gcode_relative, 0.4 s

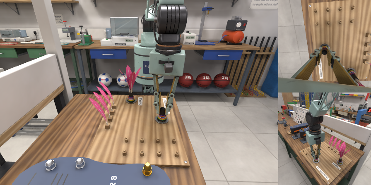R 856 16 64, 0 0 -100, -22 -98 0, 23. Camera 1383 -77 411, -89 -1 -46, -2 100 0

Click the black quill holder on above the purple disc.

G91 G1 X0.0 Y-0.1 Z-3.0 A0.0 B0.0 C0.0 S33.8
